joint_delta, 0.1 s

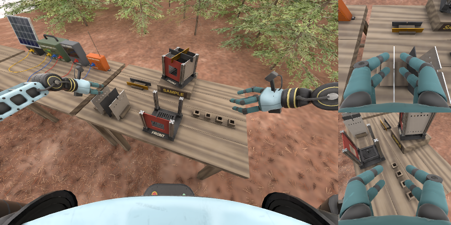R joints 62 104 -64 129 -63 39 -121, 445 -280 256, 54 54 -64, 71 -71 0, 46, tips 19 -31 131, 19 31 131, -19 31 131, -19 -30 131. L joints 81 75 -91 86 -82 36 -104, 615 405 166, 67 -24 -71, -34 -94 0, 21, tips 18 19 131, 19 -18 131, -19 -18 131, -19 19 131. Torso joints 704. Base. Camera 126 1 595, 60 0 -80, 1 -100 0

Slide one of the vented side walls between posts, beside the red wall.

R500500500500500500500501t500499500i500500500m500500500r500500500 L467486490484501457494490t500494500i500505500m500505500r500495500 B500500500
